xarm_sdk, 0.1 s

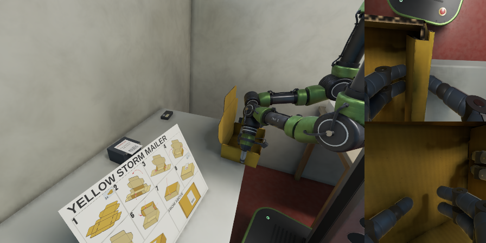R 388 -36 30, -7 49 -87, -13 86 49, 30, tips 0 -24 145, 12 23 147, -12 23 146. L 333 95 26, 1 -5 -100, -15 99 -5, 20, tips 0 7 142, 12 -30 145, -12 -30 145. Base. Camera 175 776 582, 54 -69 -48, -79 -61 0
right.set_servo_cartesian([388.4, -36.1, 30.3, 150.4, 0.1, -171.2])
right.set_gripper_position(203)
right.move_thumb(0.0, -24.2, 145.5)
right.move_index(11.5, 23.1, 147.0)
right.move_middle(-11.5, 23.0, 146.4)
left.set_servo_cartesian([333.3, 94.8, 25.9, -177.3, -0.1, -171.2])
left.set_gripper_position(138)
left.move_thumb(0.0, 7.2, 142.3)
left.move_index(11.5, -30.5, 145.4)
left.move_middle(-11.5, -30.2, 145.2)
base.move(0.0, 0.0, 0.0)

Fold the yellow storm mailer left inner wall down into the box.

right.set_servo_cartesian([386.7, -36.8, 22.5, 150.1, -0.1, -171.1])
right.set_gripper_position(355)
right.move_thumb(0.0, -46.7, 147.7)
right.move_index(11.5, 22.5, 146.9)
right.move_middle(-11.5, 22.8, 146.4)
left.set_servo_cartesian([334.4, 94.3, 28.8, -167.2, -0.1, -171.2])
left.set_gripper_position(0)
left.move_thumb(0.0, -13.4, 130.9)
left.move_index(11.5, -14.4, 141.4)
left.move_middle(-11.5, -14.2, 141.2)
base.move(0.0, -0.1, 0.0)
